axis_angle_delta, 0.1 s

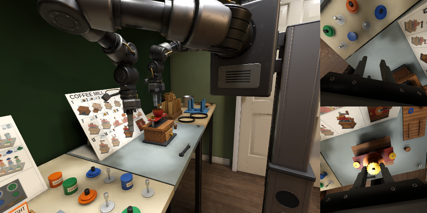R 488 19 1074, 0 0 -100, 15 -99 0, 37. L 409 310 1031, 0 0 -100, 77 -64 0, 38. Base. Camera -33 698 1227, 58 -79 -19, -81 -59 -4

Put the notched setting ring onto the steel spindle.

right position: 0.0 0.0 -0.8; gripper: 2.7
left position: 0.0 0.0 0.0
base: 0.0 0.0 0.0
